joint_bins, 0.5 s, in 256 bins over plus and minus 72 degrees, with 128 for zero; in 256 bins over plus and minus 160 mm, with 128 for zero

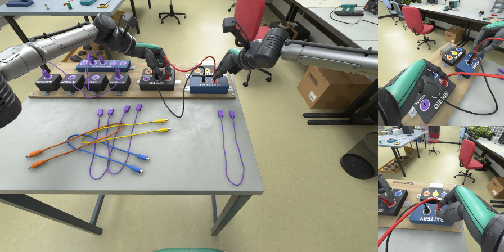R joints 102 44 -100 93 57 -41 92, 660 -91 72, 16 52 -84, 97 -25 2, 0, tips 14 37 124, 16 58 126, 6 45 63, -10 43 56, -22 42 51. L joints 97 23 -98 40 138 -57 -17, 684 85 57, -31 -47 -83, -86 51 3, 0, tips 13 -38 124, 29 -53 125, 7 -45 63, -10 -43 56, -22 -42 51. Torso joints 199. Base. Head 0 40. Camera 159 1 402, 64 0 -77, 0 -100 0

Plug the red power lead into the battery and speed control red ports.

128 128 128 128 128 128 128 0 128 128 128 128 128 128 128 128 128 128 128 128 128 128 128 128 128 128 128 128 128 128 0 127 128 128 128 128 129 128 128 128 128 128 128 128 128 128 128 128 128 128 128 128
